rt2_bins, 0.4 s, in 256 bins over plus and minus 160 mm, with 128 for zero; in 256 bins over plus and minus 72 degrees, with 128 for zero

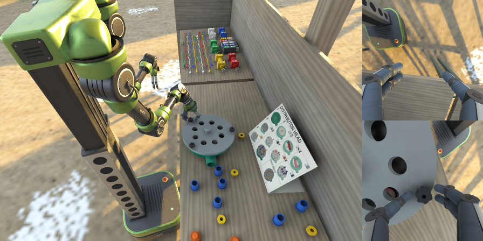R 420 138 941, 1 0 -100, -82 57 0, 46, tips 0 -32 145, 12 31 146, -12 32 146. L 264 491 1037, 0 0 -100, 22 98 -1, 79, tips 0 49 145, 12 -47 147, -12 -48 147. Base. Camera 178 -750 1888, 14 68 -72, 96 -27 -7

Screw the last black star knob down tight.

0 128 128 128 128 128 129 200 128 137 128 128 119 128 128 119 128 128 128 128 128 128 128 94 128 128 128 128 128 128 128 128 128 128 128 128
